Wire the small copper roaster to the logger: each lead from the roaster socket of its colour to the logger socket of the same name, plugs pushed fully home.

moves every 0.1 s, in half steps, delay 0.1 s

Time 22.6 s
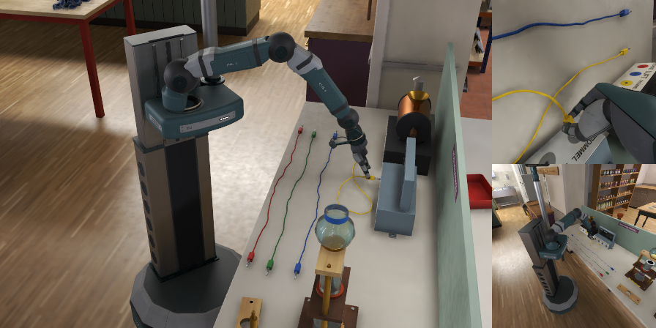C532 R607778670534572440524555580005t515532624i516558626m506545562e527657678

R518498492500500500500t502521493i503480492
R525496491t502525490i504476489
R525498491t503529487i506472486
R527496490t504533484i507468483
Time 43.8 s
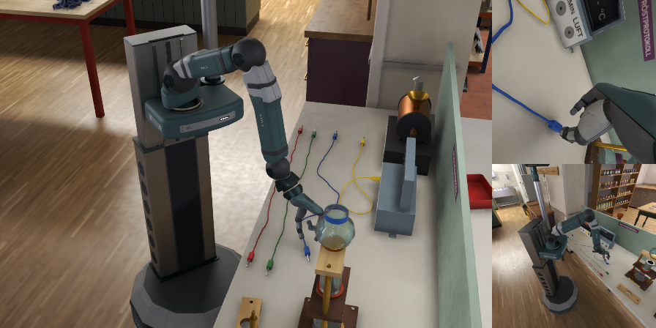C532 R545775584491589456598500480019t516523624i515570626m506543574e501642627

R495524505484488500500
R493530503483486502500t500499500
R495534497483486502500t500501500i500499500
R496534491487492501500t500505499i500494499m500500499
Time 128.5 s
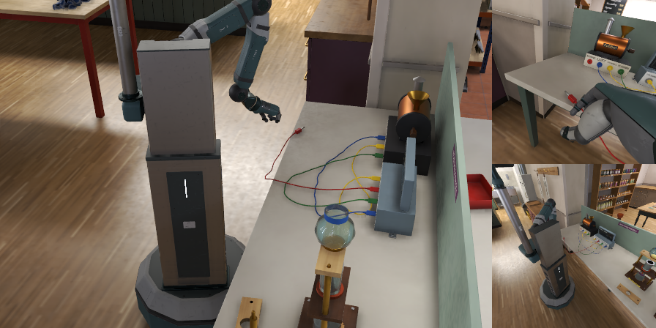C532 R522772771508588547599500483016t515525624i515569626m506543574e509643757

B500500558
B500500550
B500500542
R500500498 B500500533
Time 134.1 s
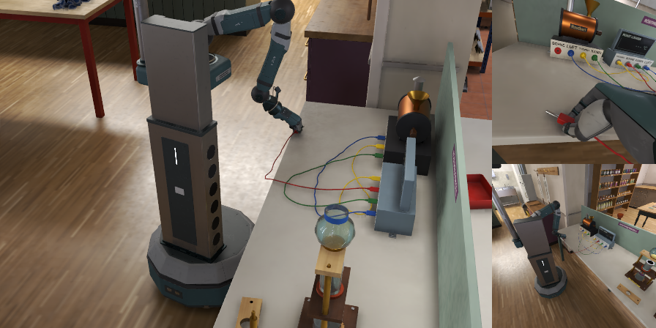C532 R551784768530589535574501433004t515532624i516557626m506544567e532653763

R516448485519522506500i501492497m500500497
R536456484521526506500m500501498
R552468488524528506500t501509498
R566478490526528507500
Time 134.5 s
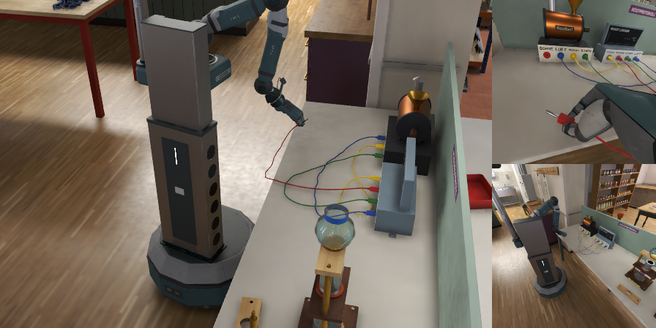C532 R554774765533585541564512424004t515532624i516558626m506544563e526640762

R573486491526528507500
R576492491524528509500t501510497
R577494490523528508500t501512496i502489496
R576498491523528508500t501514496i502486495
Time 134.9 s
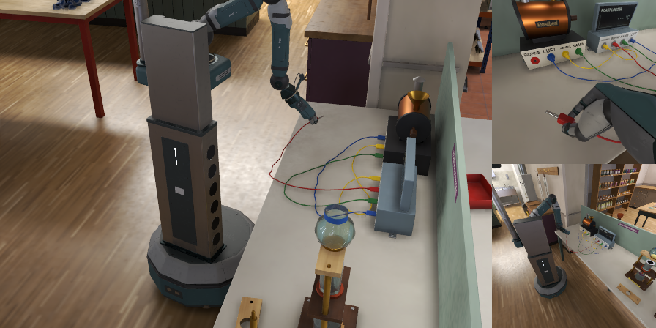C532 R569770764538578549546530417005t515532624i516558626m506545563e523635763

R578502493523530508500t502516495i503484494
R578504493522530509500t502517494i503483493
R576506491522530509500t502519493i503481492
R575510493522532509500i503481492
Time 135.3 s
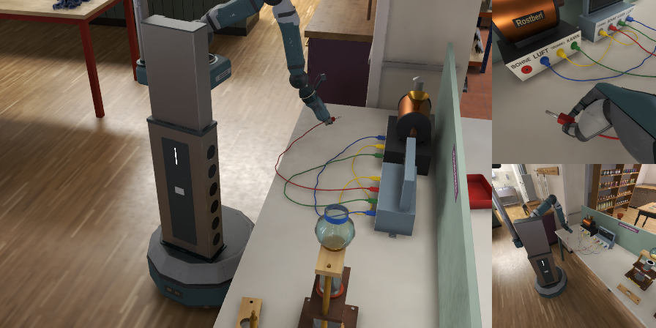C532 R586770763544572553526547415004t515532624i516558625m506545563e525637764

R575514493519532509500
R576516491519532509500t502519494
R579518491519532509500
R582520491516532509500
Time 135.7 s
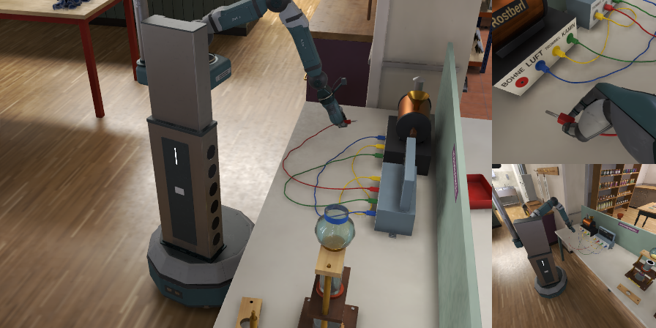C532 R602773762552568552503560420004t515533624i516558625m506545563e529644765

R582520488514530508500
R577518484510524507500
R566514482506514503500
R546508485
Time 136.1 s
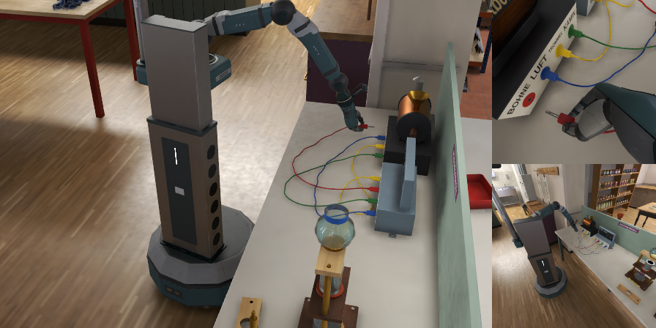C532 R619777760558566548482567428004t515533624i516558625m506545563e534658765

R528502490500502500500
R513498495t502517494i503483493
Rt502512497i502488496m500500499
Rt501508498i501491498
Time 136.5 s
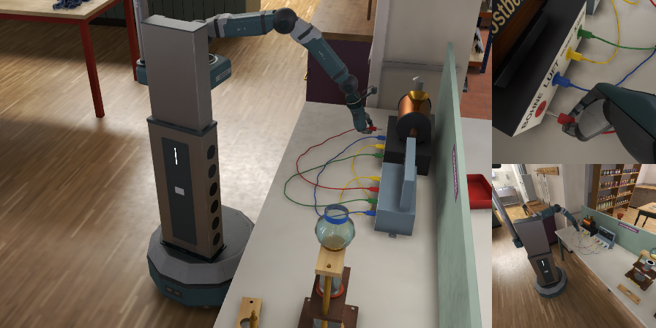C532 R626778757559566547480568429004t515533624i516558625m506545563e535664765

Ri501491497
R503500500
R510500498501504499500
R515500498
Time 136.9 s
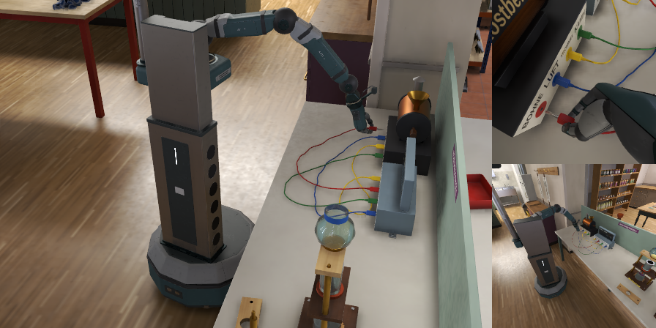C532 R627778757559566547480568429005t515532624i516558626m506545562e535664765

R520500496501504499500
R520498496
hold
hold
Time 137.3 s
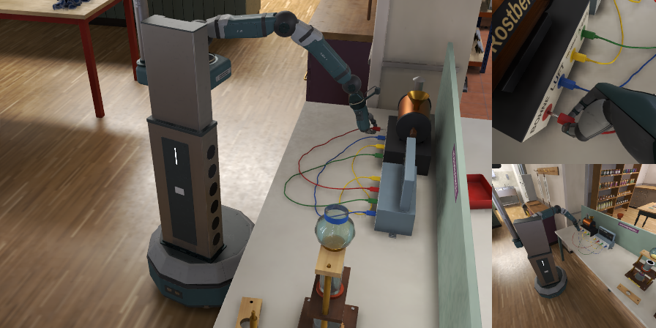C532 R630778757560565546479569431005t515532624i516558626m506545562e536667765

hold
R507498498t502511496i502489496m500500501
R515498495t502518494i503483493
R521498495t503521492i504480491
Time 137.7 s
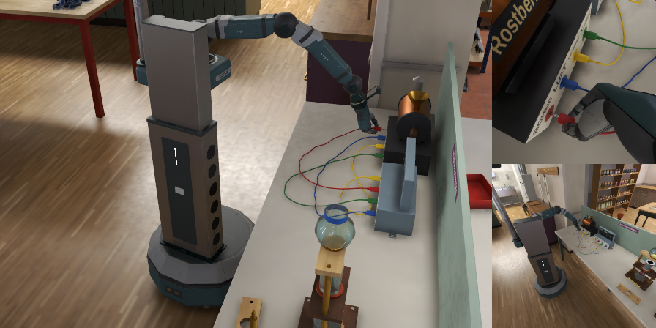C532 R631778756560565546479569431004t515532624i516558626m506545563e536668764

R524496495t503523492i504477490
R527496495t505527489i505473487
R527494495t504530487i503469484
R530496495t508534484i505465480
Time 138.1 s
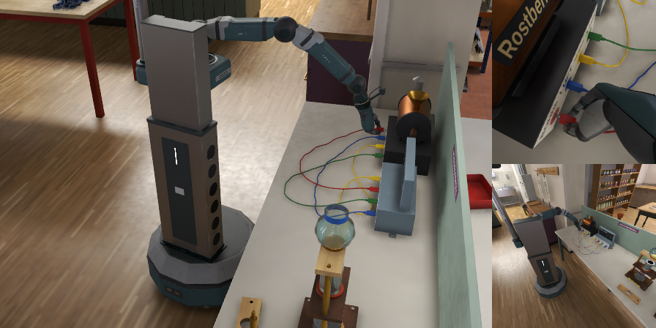C532 R634778755560566546478569431003t512534623i517558625m506545563e536672764

R532496494t510537481i508462477
R528496496t511540478i510459473
Ri509459473
R524496498498498496500
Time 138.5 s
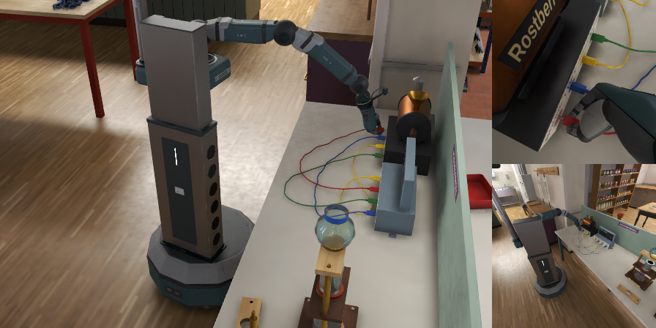C532 R636778755559566546477568431001t507535623i516558625m506545563e537676764

R521498498
hold
Rt514541477i510457471
R511500500t515542475i511456469
R504500501t511533484i507464479
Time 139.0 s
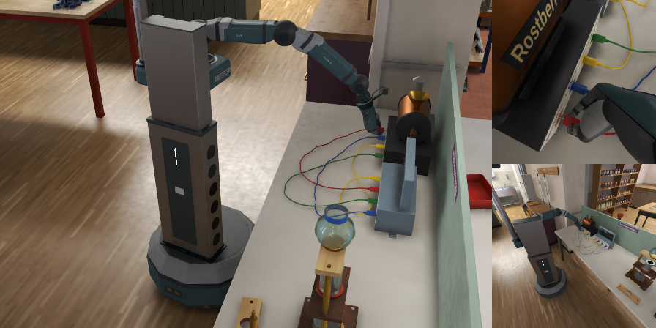C532 R636778755559566546478568430001t506535622i516558625m506545563e537676764

R500502500t503512496i502487495
R497502500t499499500i500501500
R494500503t499497500i499504500
R487502505t499496500i499505500
